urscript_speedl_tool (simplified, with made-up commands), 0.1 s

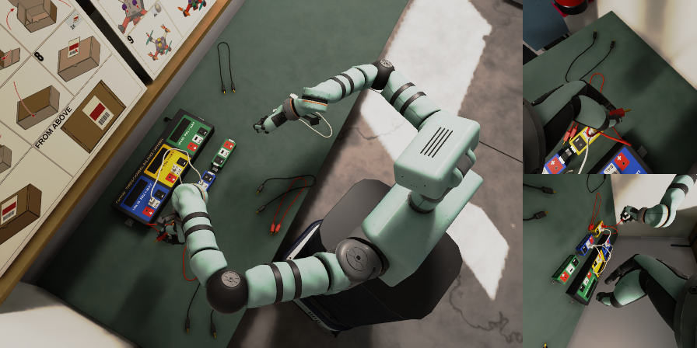R 83 1120 616, -47 77 44, -68 0 -73, 10, tips 12 23 105, 13 56 106, 6 36 62. L -189 1195 276, -75 66 2, -53 -64 56, 2, tips 13 -29 104, 13 -50 105, 5 -38 53. Base. Camera 1333, 7 93 37, 100 -8 0

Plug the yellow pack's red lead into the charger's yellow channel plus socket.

right: speedl(in_tool([0.000, 0.000, 0.000, 0.00, 0.00, 0.00]), a=5)
right: rq_move(221)
right: set_thumb([0.000, 0.000, 0.000])
right: set_index([0.000, 0.000, 0.000])
right: set_middle([0.000, 0.000, 0.000])
left: speedl(in_tool([-0.085, 0.066, 0.005, 0.02, -0.27, -0.63]), a=5)
left: rq_move(255)
left: set_thumb([0.000, 0.000, 0.000])
left: set_index([0.005, 0.011, 0.005])
left: set_middle([0.000, 0.000, 0.000])
set_base([0.000, 0.000, 0.00])
